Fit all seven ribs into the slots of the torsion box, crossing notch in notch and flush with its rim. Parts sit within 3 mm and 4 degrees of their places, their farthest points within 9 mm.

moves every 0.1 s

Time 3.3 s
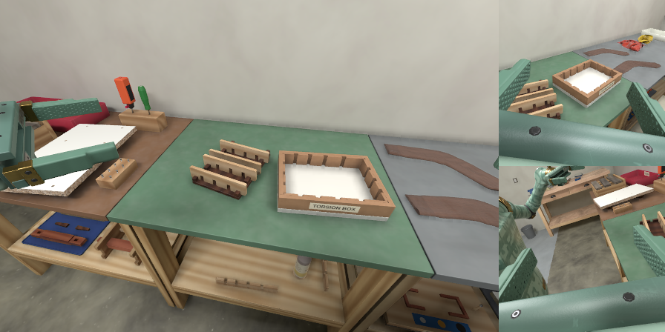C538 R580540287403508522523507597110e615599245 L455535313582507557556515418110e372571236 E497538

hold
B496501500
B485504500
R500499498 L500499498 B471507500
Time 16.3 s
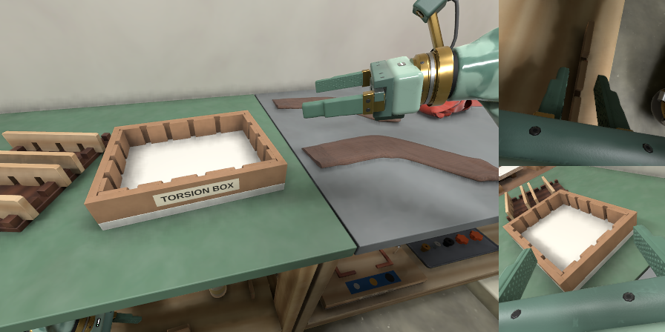C538 R528531331411530536538502592110e616564274 L428678292562576517526500404030e387595225 E497538

hold
L500508499
L499518497
L499527496
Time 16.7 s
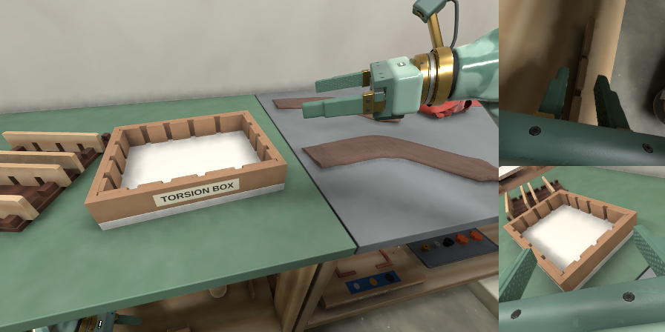C538 R528532331411530536538502592110e616564274 L428682291562576517526500404030e389596225 E497538

L499531496
L500533497
L500531498
L500526499
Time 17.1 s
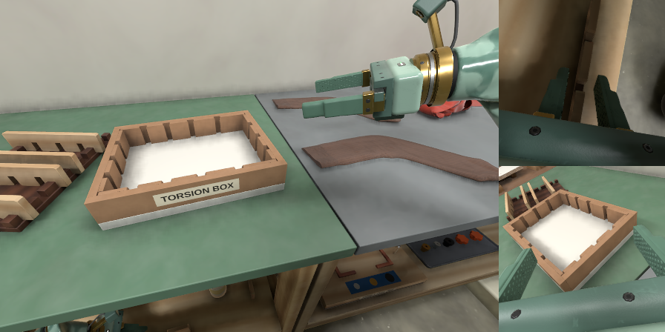C538 R528531331411530536538502592110e616564274 L428695290562576517526500404030e398603230 E497538

L500520499
L499511500
L499504500
hold
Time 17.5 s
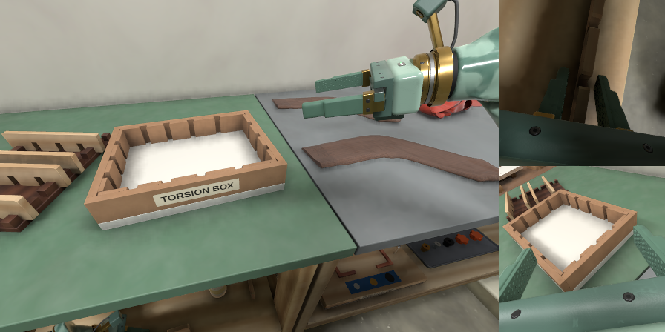C538 R528531331411530536538502592110e616564274 L428701290562576517526500404030e403605234 E497538

L500500500500500501470
hold
hold
hold
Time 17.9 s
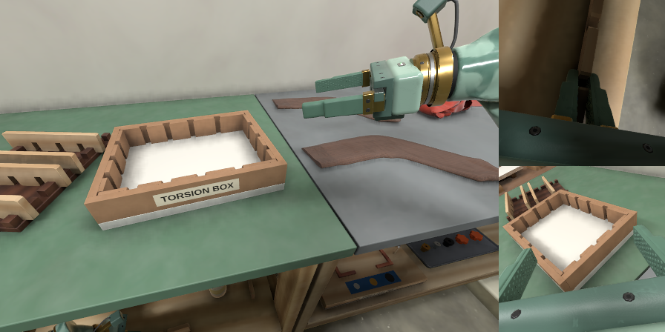C538 R528532331411530536538502592110e616564274 L428701290562577517526500404010e403605234 E497538

hold
hold
L500491500
L500481499
L500469499
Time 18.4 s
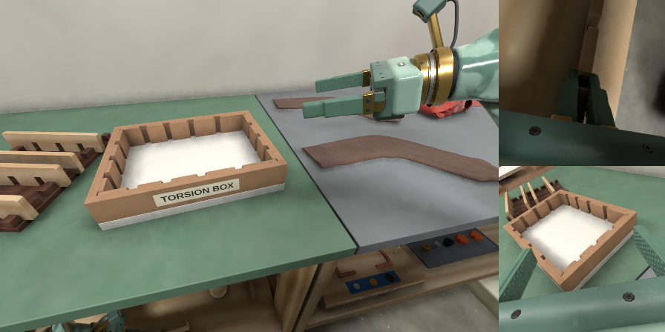C538 R528532331411530536538502592110e616564274 L428698290561577517526500404010e399603231 E497538

R500499499501500500500 L501461498
L509457494500502499500e473481479
L519457489500503499500e477481481
L530459484500506499500e481482485
